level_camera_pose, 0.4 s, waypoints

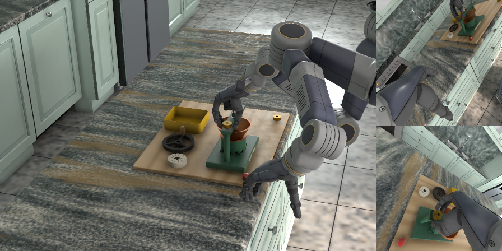R 94 822 1542, 0 100 -1, -83 1 56, 30, tips 15 25 124, 23 70 126, 6 70 125, -10 40 62, -22 39 57. L 171 781 1088, 0 100 0, 73 0 -68, 96, tips 15 12 123, 21 -105 124, 4 -106 125, -13 -107 122, -28 -104 102. Base. Camera 1865, -1 47 88, 100 3 0
R523705636500600499417501556030t500500500i500500500m500500500r500500500l500500500 L543695522500600500573500432096t500500500i500500500m500500500r500500500l500500500 B500500500

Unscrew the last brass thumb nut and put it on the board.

R523706635501600499450501587019t500506500i500495499m500494500r500500504l501500503 L542695522500600500573500432096
